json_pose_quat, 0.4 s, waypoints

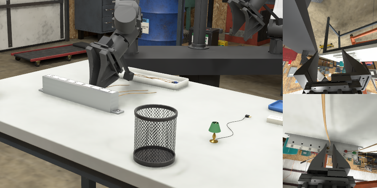R 653 -455 25, 53 -60 -60, 70 71 -9, 20. L 270 68 109, 4 -62 -78, 97 21 -13, 75. Camera 1857 -494 389, -95 13 -30, 13 99 3
{"right": {"position": [0.653, -0.455, 0.025], "rotation": [0.395, 0.320, 0.836, -0.207], "gripper": 0.020}, "left": {"position": [0.270, 0.068, 0.109], "rotation": [0.217, 0.575, 0.748, -0.250], "gripper": 0.075}}

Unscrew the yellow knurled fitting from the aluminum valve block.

{"right": {"position": [0.651, -0.459, 0.029], "rotation": [0.468, 0.412, 0.782, -0.008]}}
